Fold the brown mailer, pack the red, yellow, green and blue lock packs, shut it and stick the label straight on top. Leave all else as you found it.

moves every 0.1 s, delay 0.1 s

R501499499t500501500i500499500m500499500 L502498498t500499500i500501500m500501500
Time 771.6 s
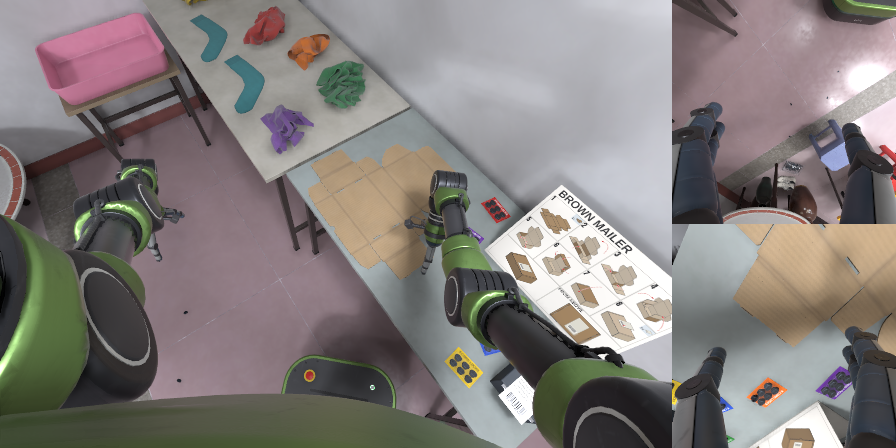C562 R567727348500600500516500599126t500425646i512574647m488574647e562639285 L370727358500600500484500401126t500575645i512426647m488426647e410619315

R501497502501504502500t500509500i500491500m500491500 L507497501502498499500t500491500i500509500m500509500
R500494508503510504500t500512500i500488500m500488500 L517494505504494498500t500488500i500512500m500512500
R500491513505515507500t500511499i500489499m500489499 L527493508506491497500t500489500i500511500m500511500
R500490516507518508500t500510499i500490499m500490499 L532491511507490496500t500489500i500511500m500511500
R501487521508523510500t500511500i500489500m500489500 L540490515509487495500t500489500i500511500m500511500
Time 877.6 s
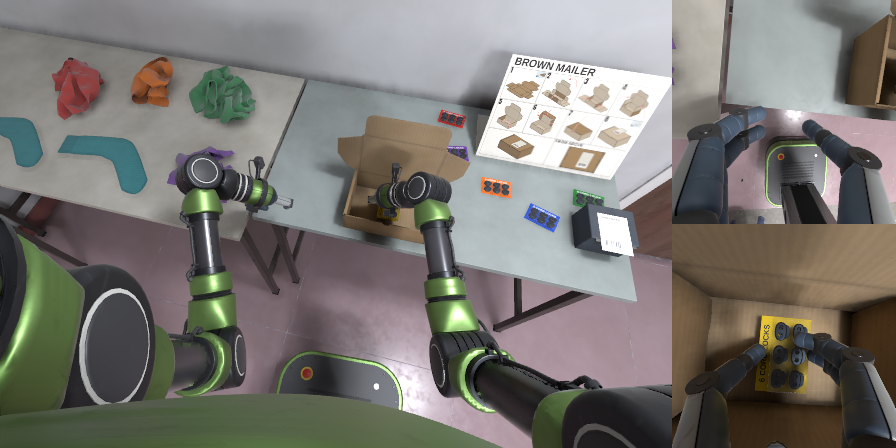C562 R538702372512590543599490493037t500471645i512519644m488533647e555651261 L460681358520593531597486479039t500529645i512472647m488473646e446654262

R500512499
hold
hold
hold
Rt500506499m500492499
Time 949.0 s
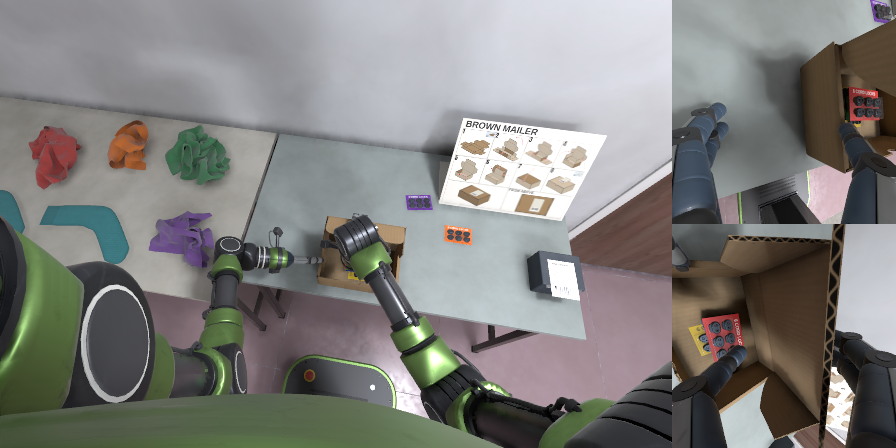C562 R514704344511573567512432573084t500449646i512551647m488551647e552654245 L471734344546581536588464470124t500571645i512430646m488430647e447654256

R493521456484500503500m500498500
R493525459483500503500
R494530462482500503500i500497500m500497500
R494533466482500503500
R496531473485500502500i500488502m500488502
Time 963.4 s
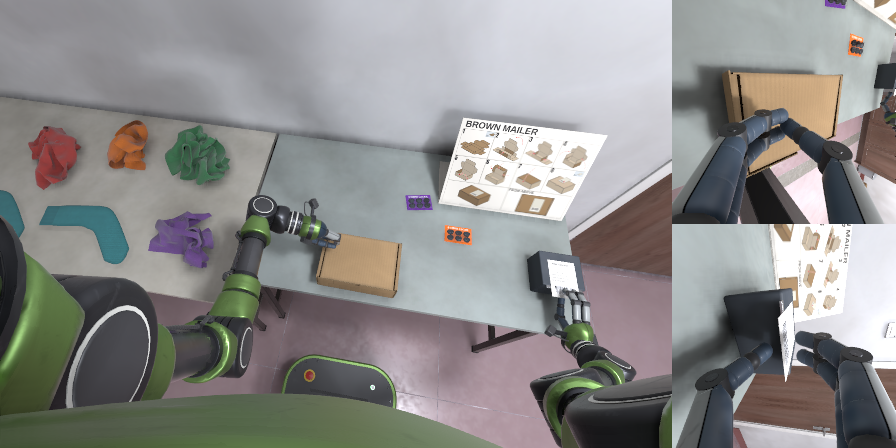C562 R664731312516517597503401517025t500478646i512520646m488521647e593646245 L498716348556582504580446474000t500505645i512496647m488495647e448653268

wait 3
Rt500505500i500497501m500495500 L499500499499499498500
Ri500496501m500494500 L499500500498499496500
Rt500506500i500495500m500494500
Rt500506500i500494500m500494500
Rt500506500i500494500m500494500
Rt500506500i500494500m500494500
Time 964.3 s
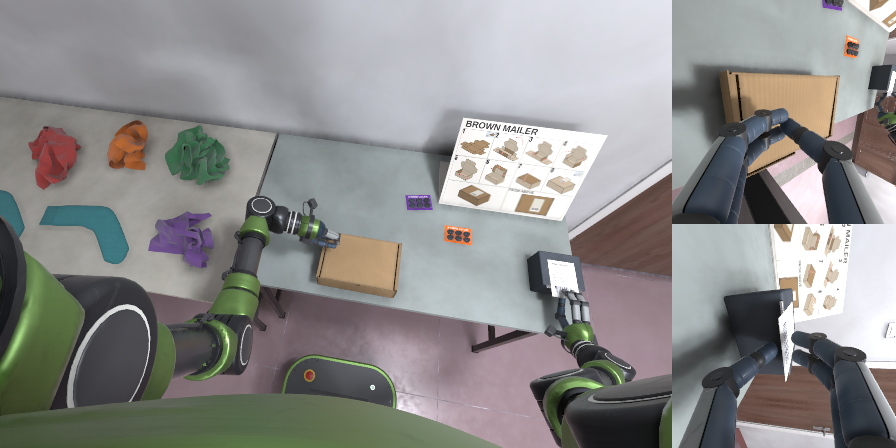C562 R664731312516517597503401517013t500485646i512516647m488515647e593646245 L498716348559581503579443476000t500505645i512496647m488495647e448653269

Rt500506500i500494500m500494500
Rt500506500i500494500m500494500
Ri500494500m500495500
R499498499t500504498i500497498m500496498
R499492498t500508495i500494496m500493496
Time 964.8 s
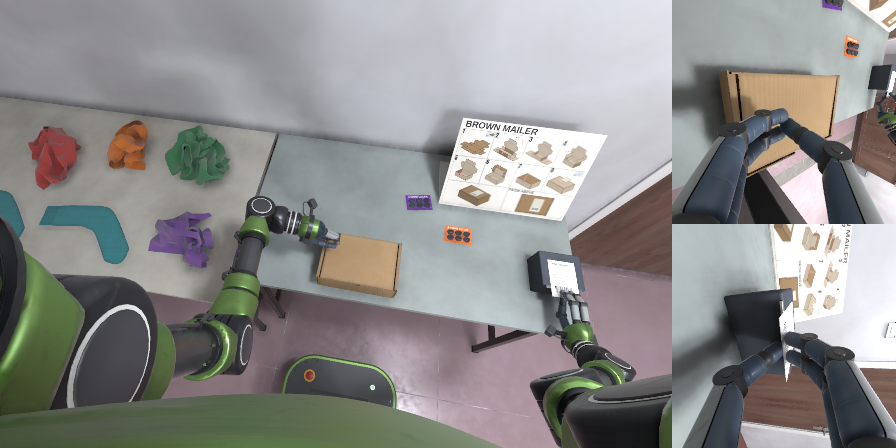C562 R664731311516517597503401517000t500492646i512508648m488508648e593646245 L498716348559581503579443476000t500505645i512496647m488495647e448653269

R499486496t500513493i500491495m500490495
R498477494m500490495
R498469491i500491496m500490495
R497462491
R495459494i500490496
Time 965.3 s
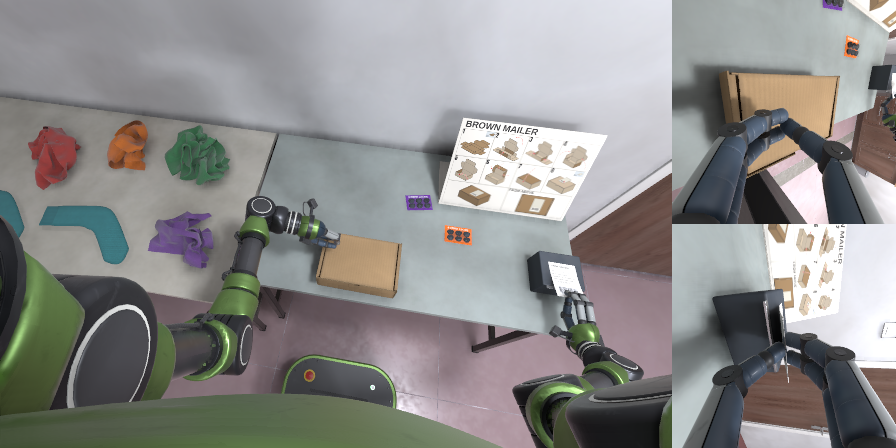C562 R664725310516517597503401517000t500494645i512507646m488507646e585649242 L498716348559581503579443476000t500505645i512496647m488495647e447653269

R484463505
R471469517
R459475528
R451479535
R447481537
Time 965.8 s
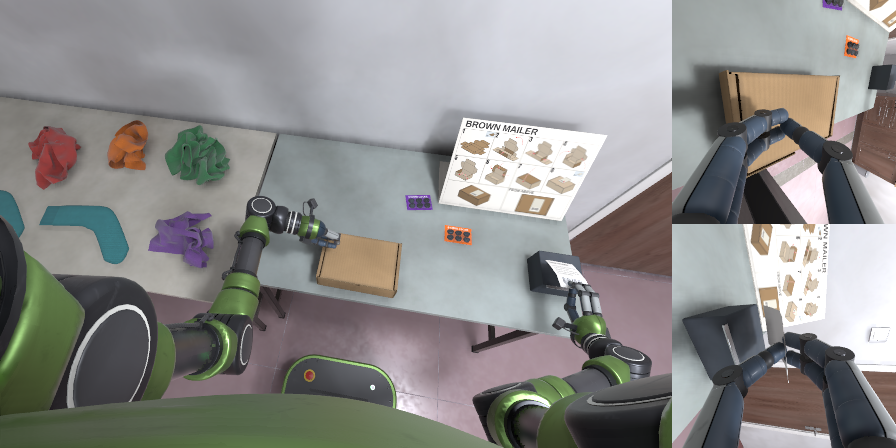C562 R656710314516518597503402517000t500494645i512507646m488506646e569653239 L498716348559581503579443476000t500505645i512496647m488495647e448653269

R446481538501500500500
R447481538
R447481539
R447482539
R447482539
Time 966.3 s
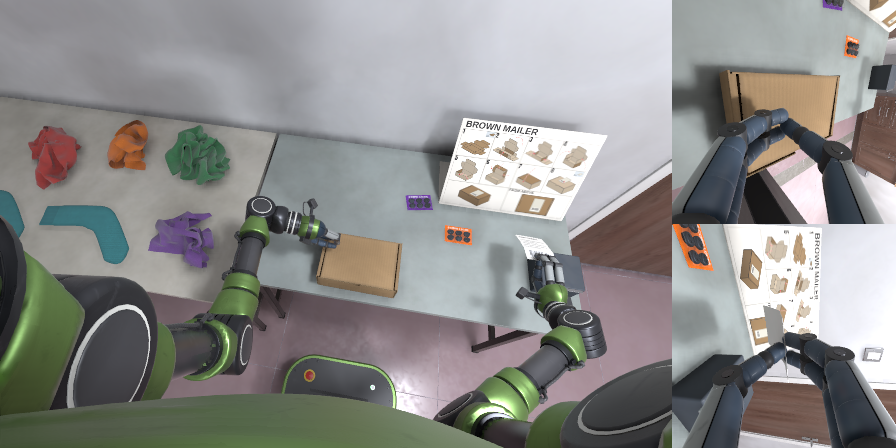C562 R633702331517518597503402517000t500494645i512507646m488506646e554654234 L498716348559581503579443476000t500505645i512496647m488495647e448653269

R447482538
R446482538500500500500
R447482538
R446483537
R446486530
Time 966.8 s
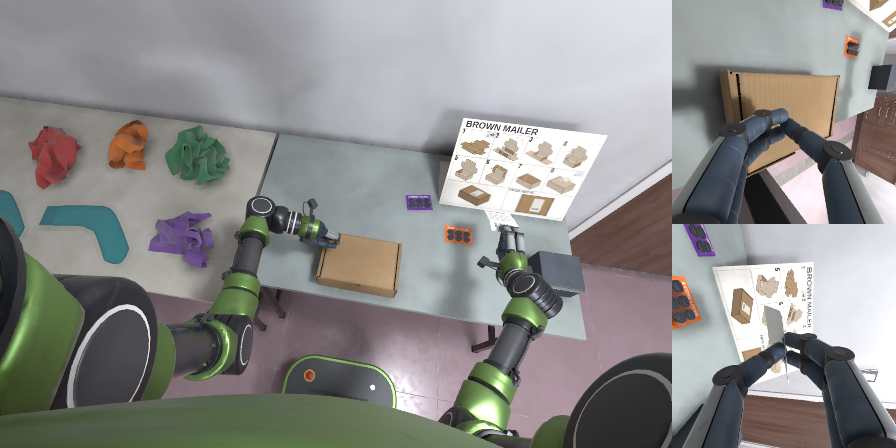C562 R611695348517518597503402518000t500494645i512507646m488506646e551654228 L498716348559581503579443476000t500505645i512496647m488495647e448653269

R444491520
R442500504
R440506492501500500500
R438512482
R437514479
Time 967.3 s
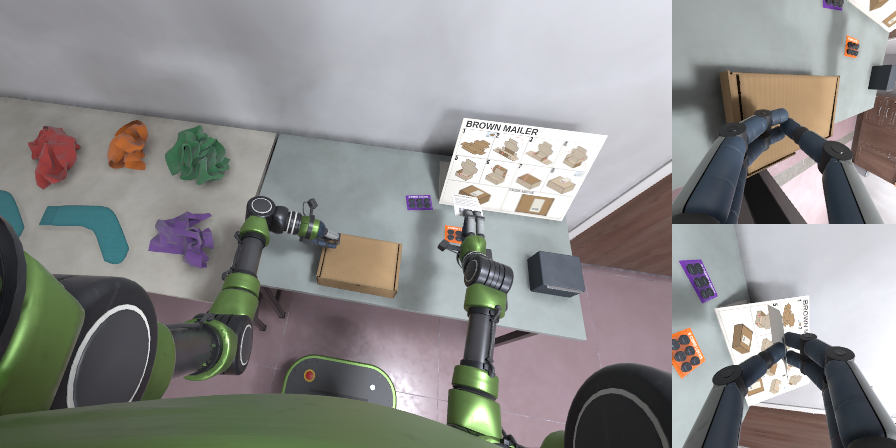C562 R586693355518518597503402517000t500494645i512507646m488506646e552653222 L498716348559581503579443476000t500505645i512496647m488495647e448653269

R437515477 L500499499
R438515477
R438515477
R438515478
R437515478
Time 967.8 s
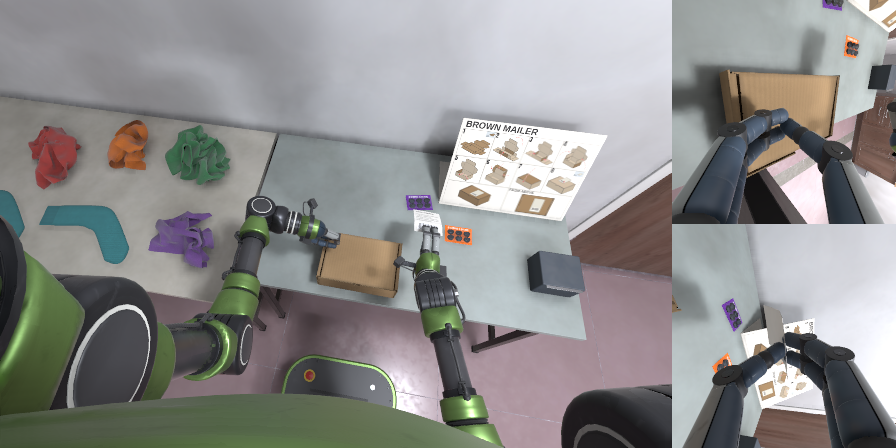C562 R559699346518517597503401517000t500494645i512507646m488506646e559651212 L498716348559580503579443476000t500505645i512496647m488495647e448653269

R437515477
R437515477
R438515477500500500500
R438515478
R441514479
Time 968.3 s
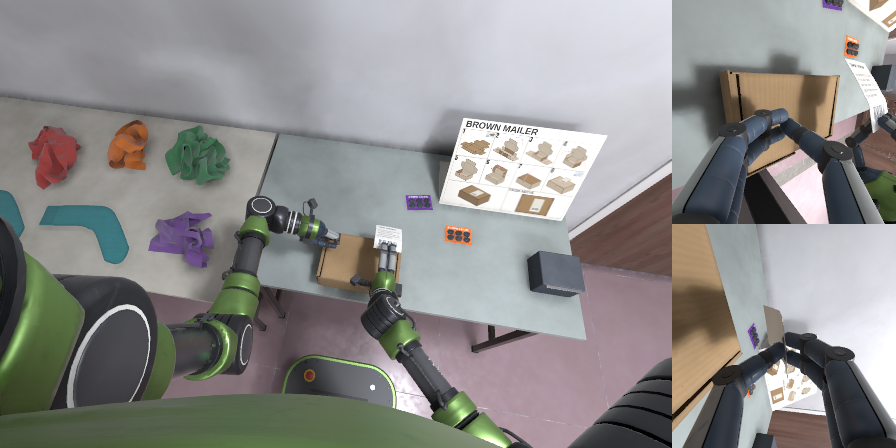C562 R532706336518517597503401517000t500494645i512507646m488506646e569652218 L498716348559581503579443476000t500505645i512496647m488495647e448653269

R458510485
hold
R494502497
hold
hold
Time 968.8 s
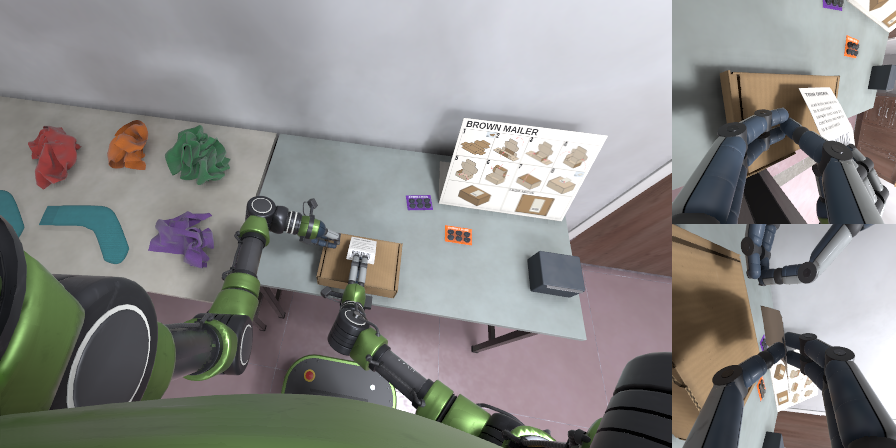C562 R516710331518517597503401517000t500494645i512507646m488506646e567653226 L498716348559580503579443476000t500505645i512496647m488495647e448653269

hold
hold
hold
hold
hold
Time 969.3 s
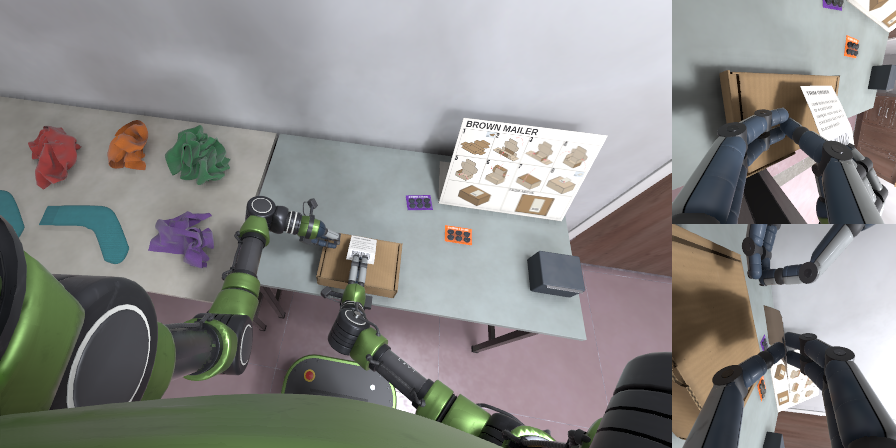C562 R516710331518517597503401517000t500494645i512507646m488506646e567653226 L498716348559580503579443476000t500505645i512496647m488495647e448653269

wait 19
R500508499
R500516499500501500500
R499520499497501501500
R499518499492501502500t500510495i500490495m500491496
R499514498487500503500
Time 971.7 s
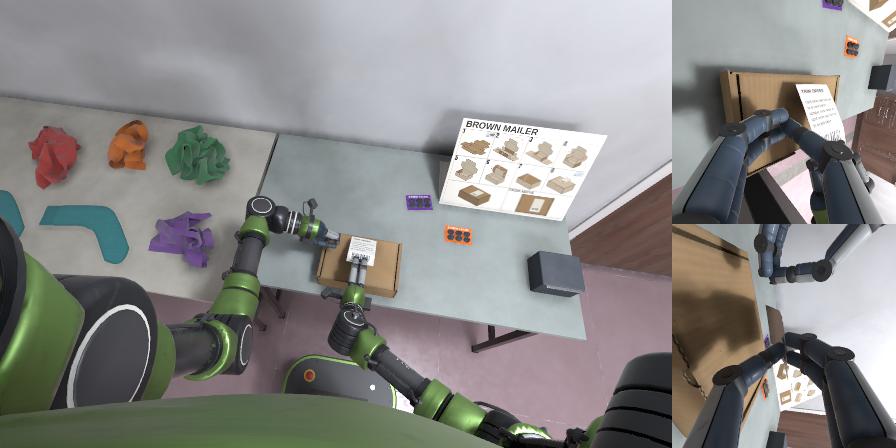C562 R516714331519518597503402518000t500494645i512507646m488506646e566653227 L498716348559581503579443476000t500505645i512496647m488495647e448653269

R500512497483500503500
R500511496481500504500
R500510496480500504500 L503500499
R499509496480500504500 L515502500
R499508496481500504500 L529504502
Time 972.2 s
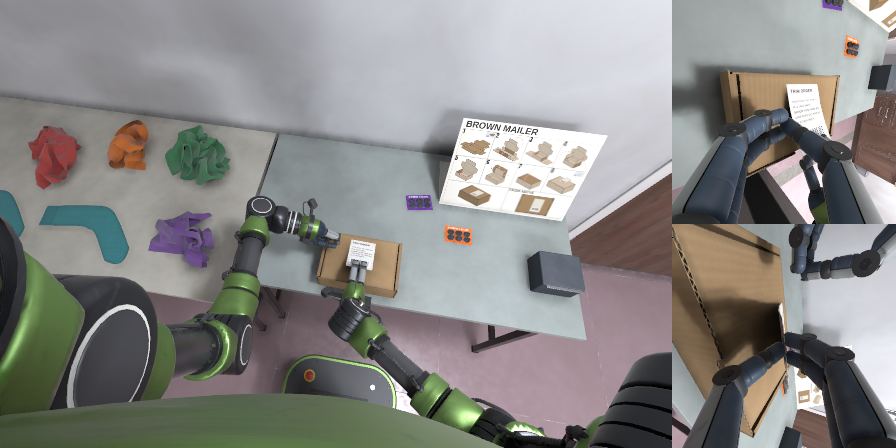C562 R516721330518541590508409540000t500494644i512507646m488507646e564654228 L499716348559580503579443476000t500505645i512496647m488495647e448653269

R499505497486500503500 L539505503
L543505504
L544505504501501500500
L542506503
R500499499 L534509502
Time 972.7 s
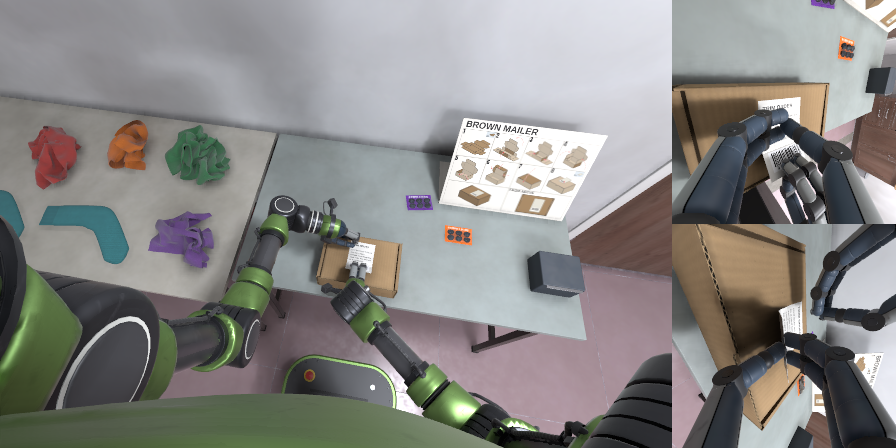C562 R515723329516557581511418556000t500494644i512507646m488507646e562654229 L514719350559581503579443476000t500505645i512496647m488495647e451652273

L523513500
L512517500
L505519499
L501518499
L500515498
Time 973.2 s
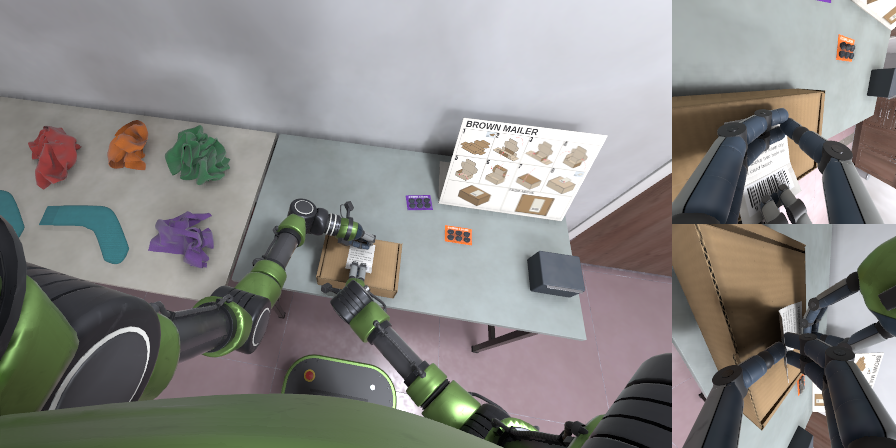C562 R515723329516557581511418556000t500494644i512507646m488507646e561654229 L523725351559581503578443475000t500505645i512496647m488495647e455650280

L499510498
hold
hold
L501506497t500498499m500495502
hold
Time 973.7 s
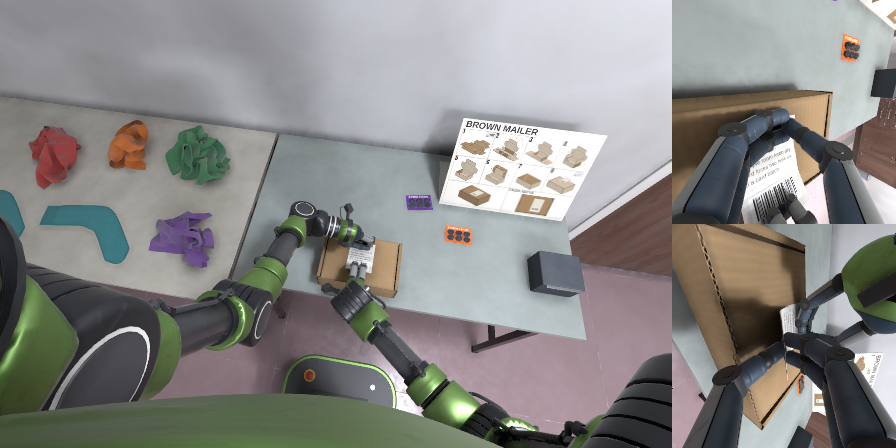C562 R516723329516557581511418556000t500494644i512507646m488507646e562654230 L523727351559580503578443475000t500506646i512497646m488501644e456649282

hold
Rt500508496i500491496m500492496 Lt500497498
Rt500503499i500496499m500497499
Rt500499500i500501500m500501500 Li500501500
Rt500498500i500502500m500502500
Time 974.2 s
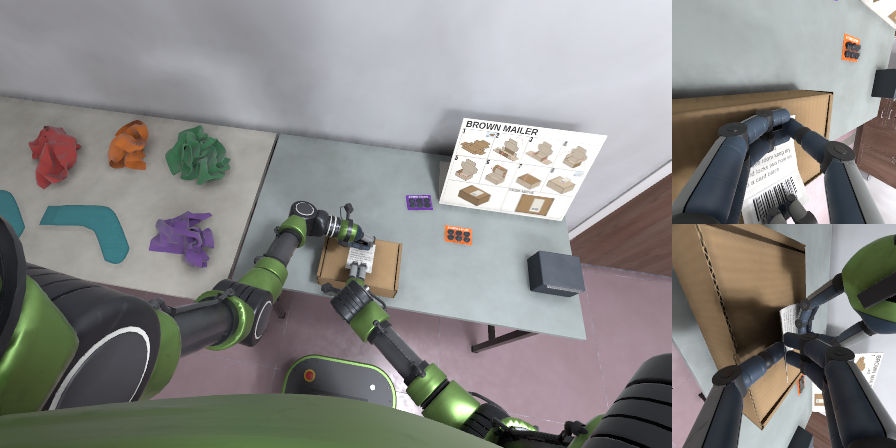C562 R516723329516557581511418556000t500494645i512507646m488507646e562654230 L523728351559581503579444475000t500507645i512498646m488501644e456649282

Rt500497500i500503500m500503500
Rt500496500i500504500m500504500 Lm500494502
Rt500488500i500510500m500510500
Rt500487500m500509500 Lt500497499
Rt500487500m500507500
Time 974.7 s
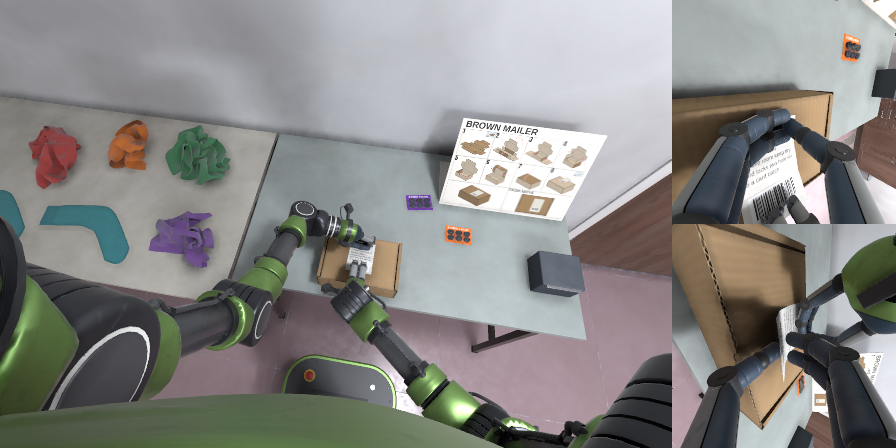C562 R516723329516557581511418556007t500488645i512512646m488512646e562654230 L523728351559581503579444475000t500507645i512498646m488501643e456649282

Rt500492500 Lt500498499m500493503
hold
R500499499
Rt500500501i500501500
Rt500501500 Lt500498499
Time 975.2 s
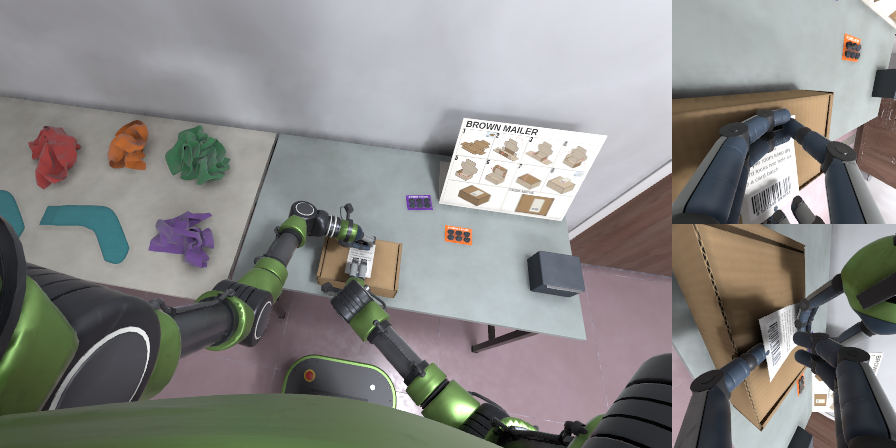C562 R516723329516557581511418556026t500475645i512518646m488519646e561654230 L523728351559581503579444475000t500507645i512498646m488501643e456649282

Rt500503500
R501499500t500503500
R501499501t500503500 Lm500492503
Rt500503500 Lt500498499
Lt500499499
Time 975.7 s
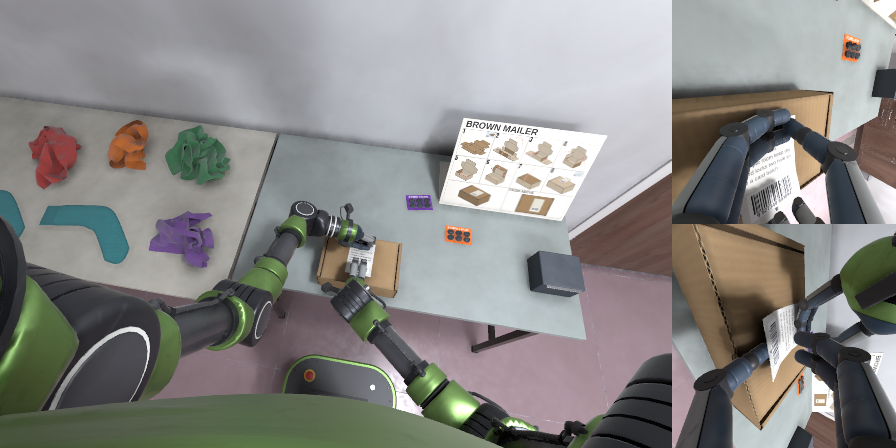C562 R516723329516557581511418556024t500478645i512519646m488519646e561654230 L523728351559581503579444475000t500508645i512498646m488501643e456649282

R500500499t500502500 Lm500492502
R500500497
R499500495
R499499494 Lm500491503
R499499493
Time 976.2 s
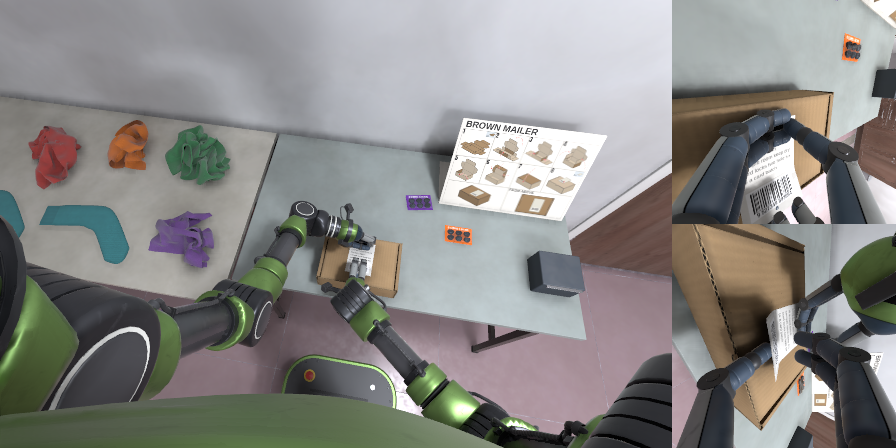C562 R516723329516557581511418556022t500479646i512519646m488519646e561654230 L523728351559581503579444475000t500508644i512499646m488501642e456649282

R499499492
R499499491t500502499
R499499491t500503499
R499498491
R498498491t500503498 L501505498500500499500t500499500
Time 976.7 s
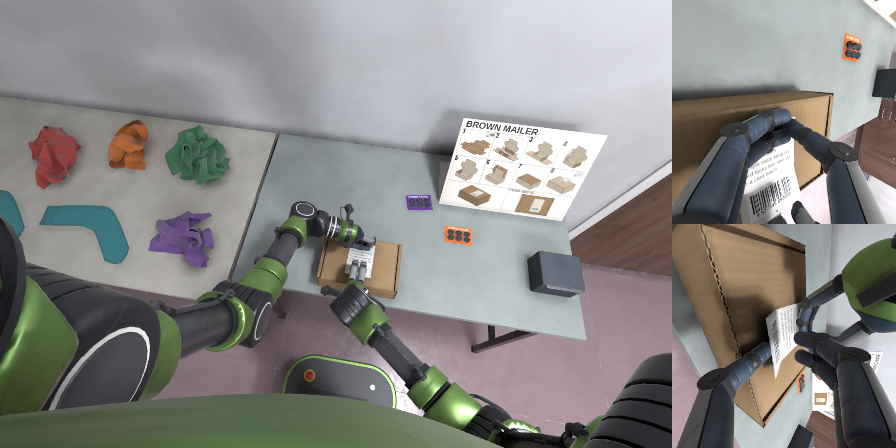C562 R515723327516557581511418556022t500479646i512519646m488519646e562654229 L523728351559581503579444475000t500508644i512499646m488502642e456650282

R498498488
R497499485 Lt500499499m500490504
R498499486 Lt500499499
hold
hold
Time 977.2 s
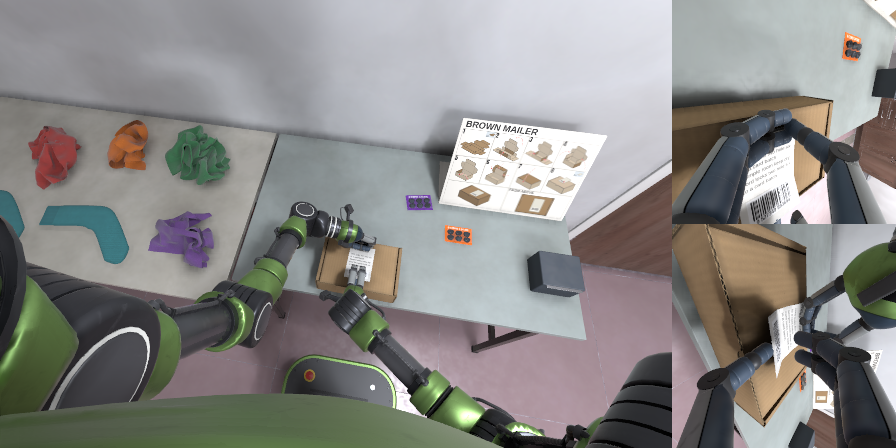C562 R514723324516557581511418556022t500480646i512519646m488519646e564654228 L523728351559581503579444475000t500509644i512500645m488502642e456650282

hold
Lm500489504
hold
Rt500500499
Rt500498501 L500507499
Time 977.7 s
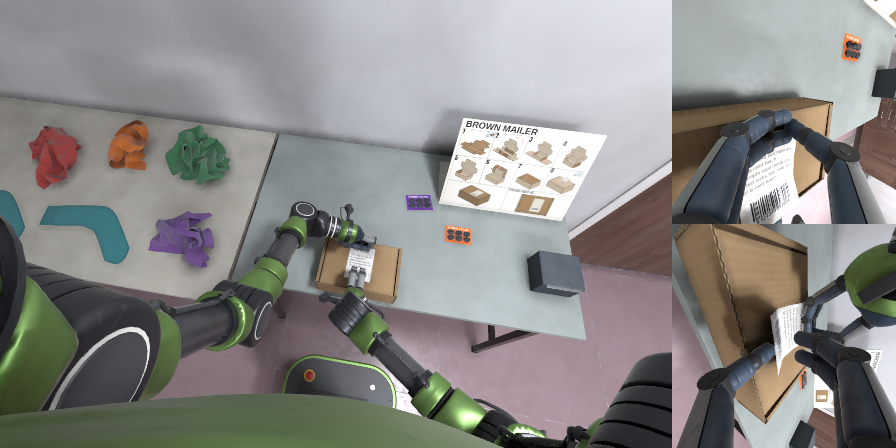C562 R514723323516557581511418556020t500482644i512519646m488519646e565653227 L524728351559581503579444475000t500509644i512499645m488502641e456649283

L500509499t500499499m500489504
hold
Lt500499500m500488505
Lt500499500m500487505
hold
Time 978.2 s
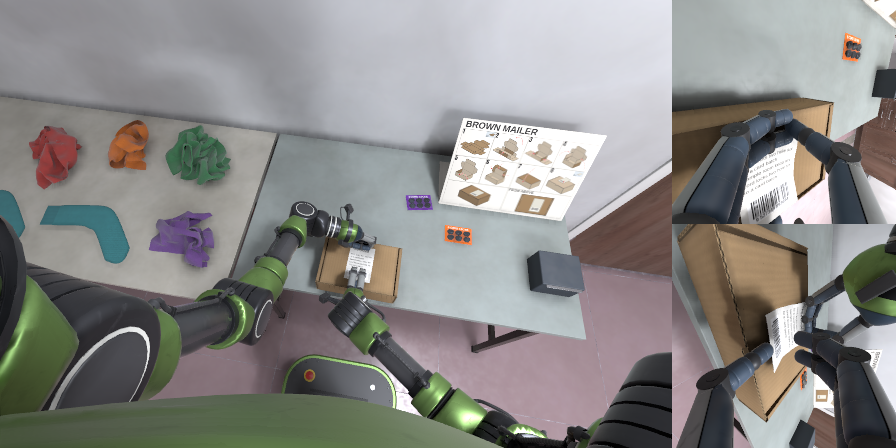C562 R514723323516557581511418556022t500480646i512519646m488519646e565653228 L524728352559581503579444475000t500510644i512501645m488504641e456649283

hold
R500500501496500501500 L501508498
R500500501493500501500 L501510498
R500500501490500502500
R501501501490499502500 L501511498
R501501502489500502500
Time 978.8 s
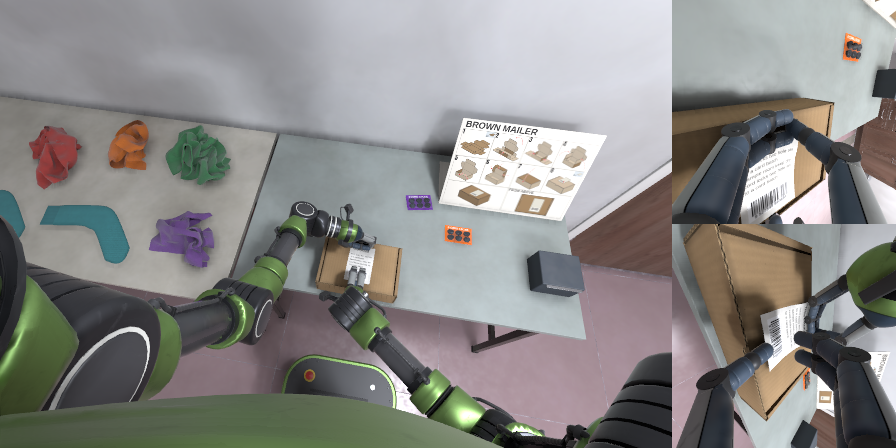C562 R514723323515562577512422561022t500480646i512519646m488519646e564654229 L524728352559581503579444475000t500510644i512501645m488504640e456649284

R501501502490500502500 L501510498
R501501502490500502500
R501501501490500502500
R501501501491500502500
R500500501491500502500
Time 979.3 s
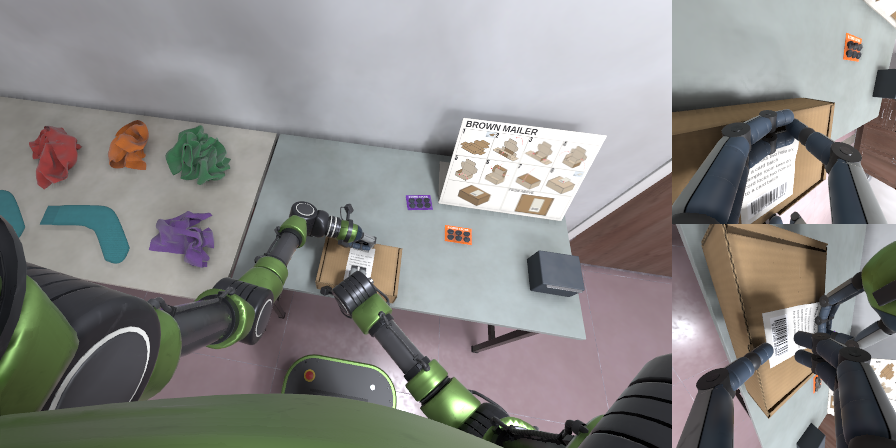C562 R515724323513574567514432572022t500480646i512519646m488519646e561654231 L523728352559581503579444475000t500511645i512502644m488505640e456649284

R500501501491500502500
R500501500491500502500
R500501500492500501500
R501500501492500501500
hold
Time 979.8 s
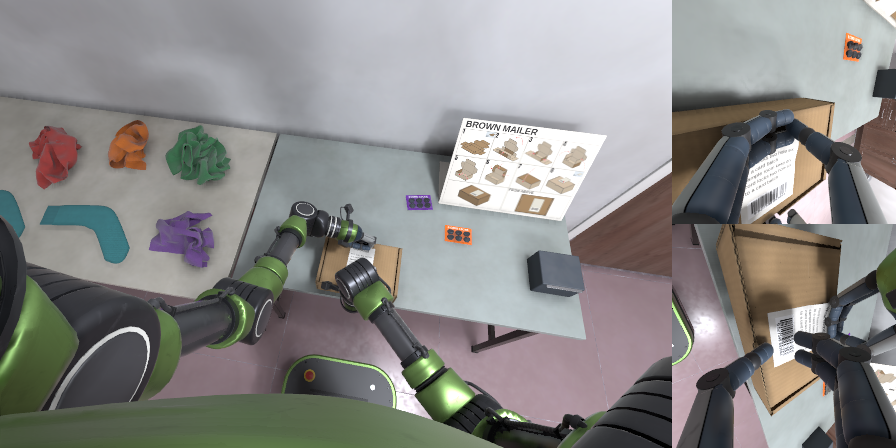C562 R514724322511582557515442580022t500480646i512519646m488519646e558654234 L523728352559581503579444475000t500511645i512502644m488505640e456649284

R501500501
hold
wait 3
R501502502
hold
hold
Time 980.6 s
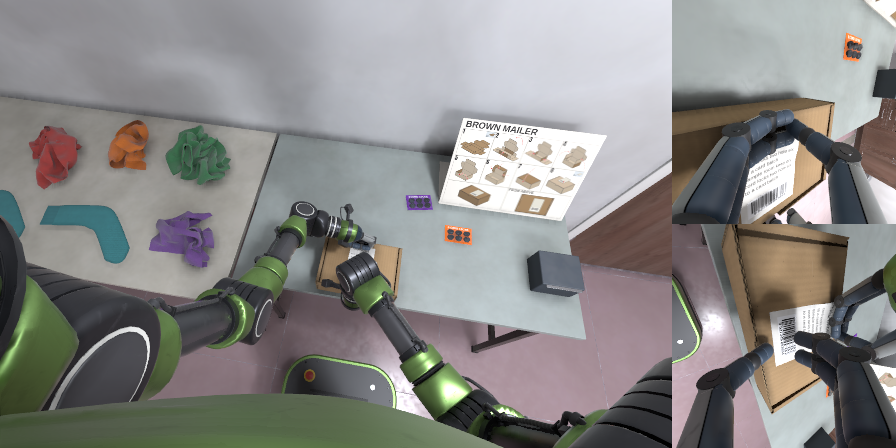C562 R514724322510584553516446583022t500480646i512519646m488519646e557654236 L523728352559581503579444475000t500511645i512502644m488505640e456649284

hold
hold
R499495488503500500500t500492500i500509500m500509500
R499490475507500499500t500486500i500514500m500514500 L501509497
R505483464510500498500 L500507494
R515478461512500498500 L499504488
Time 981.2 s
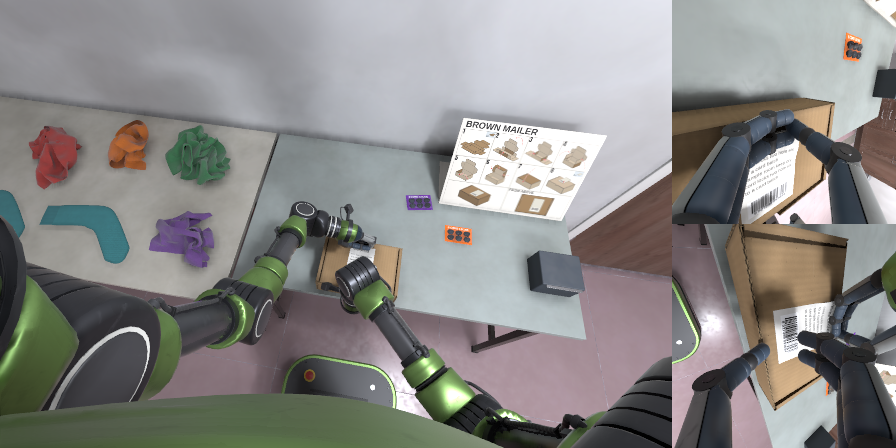C562 R514723319510583555515444581035t500473646i512526646m488525647e560654232 L524728352559581503579444475000t500511645i512502644m488505640e456649283

R525474460511500498500 L497504480
R531472459511500498500 L496504473
R534470458511500498500 L495505468t500495499i500500499m500490505
R533471459511500498500 L494505468t500490496i500504498m500495503
R524479471 L495505476t500487495i500506497m500498502
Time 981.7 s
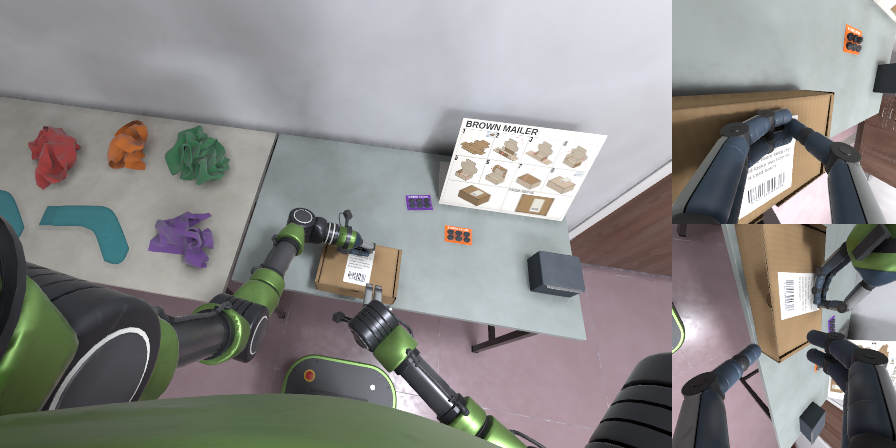C562 R524712301513572568514431571050t500466646i512533646m488533647e577649213 L522728345559581503579444475000t500509644i512499645m488503641e454652274

R513490486504500499500 Lt500487495m500499502
Li500506497
L499505497t500488495m500499501
Lt500491496i500504498m500497502
Lt500492497i500502499m500496502
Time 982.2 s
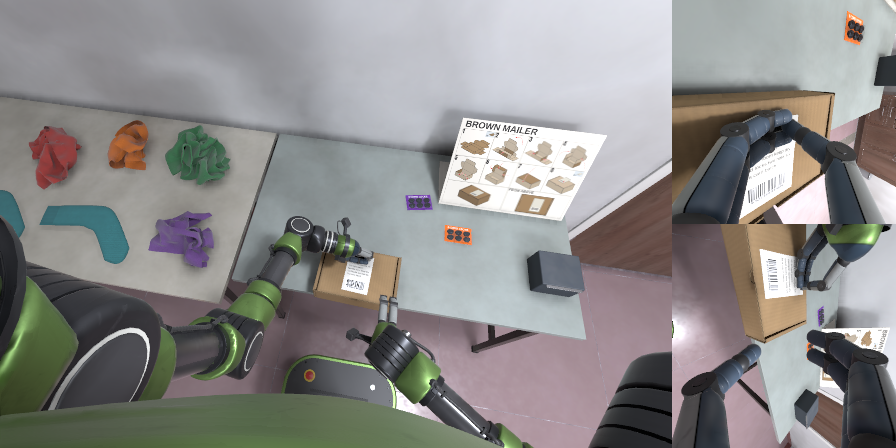C562 R530706295514567573513426566050t500466646i512533646m488533647e586644207 L521728340559581503579444475000t500506644i512500645m488503642e452653270

Lt500487494i500506497m500499501
Lm500500501
R499500498
hold
hold
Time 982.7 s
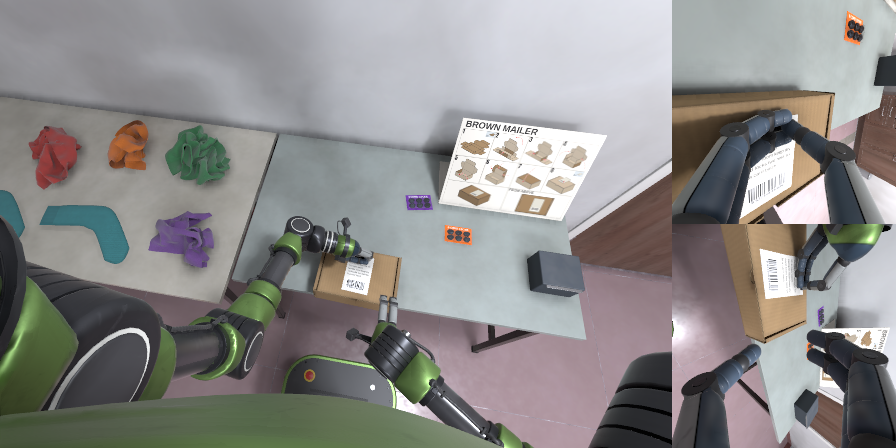C562 R530707295514567573513426566050t500466646i512533646m488533647e587645208 L521728340559581503579444475000t500506645i512500645m488503642e452653270

Lt500487494m500501500
hold
hold
L501494495498501500500
L501484491496502500500
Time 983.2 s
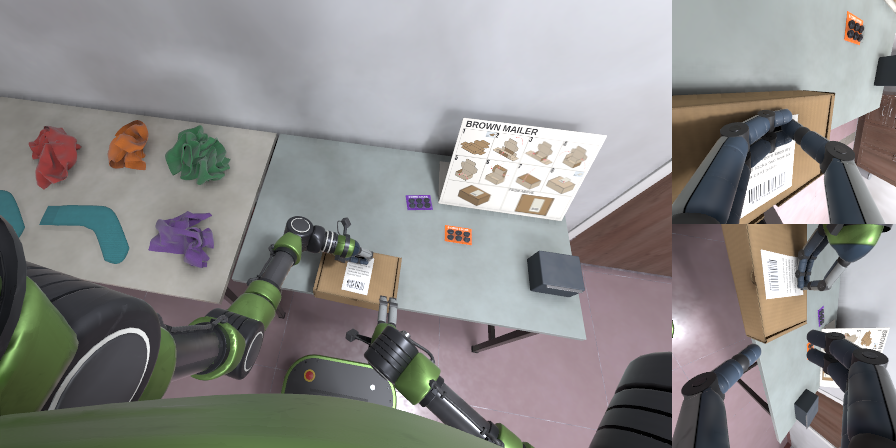C562 R530707294514567573513426566050t500466646i512533646m488533647e587644208 L521728340559581503579444475000t500506645i512500645m488504642e452653270

L497482477493502500500
L492486462492502501500
R499499498 L490496456493501501500
L491503460494500501500
L494511473
